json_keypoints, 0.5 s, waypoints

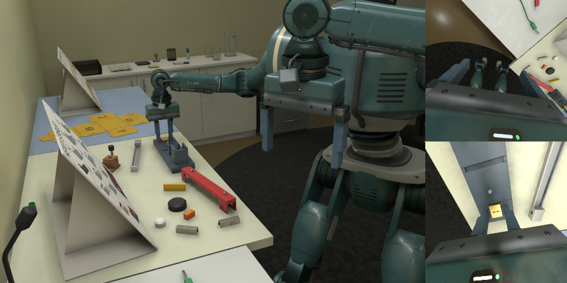R 119 -670 36, 0 -1 -100, 86 -51 1, 33. L 470 27 275, 0 0 -100, 0 -100 0, 110. Base. Camera 995 284 524, -71 -60 -37, -63 78 -4
{"right": {"points": [118.3, -668.2, 155.6, 96.1, -656.1, 35.4, 141.5, -683.0, 35.8]}, "left": {"points": [470.0, 26.8, 395.0, 470.0, -38.2, 275.0, 470.0, 91.8, 275.0]}, "base": [0.0, 0.0, 0.000]}

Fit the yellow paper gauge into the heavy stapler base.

{"right": {"points": [120.7, -665.2, 178.6, 104.1, -656.0, 58.5, 138.0, -677.0, 58.8]}}
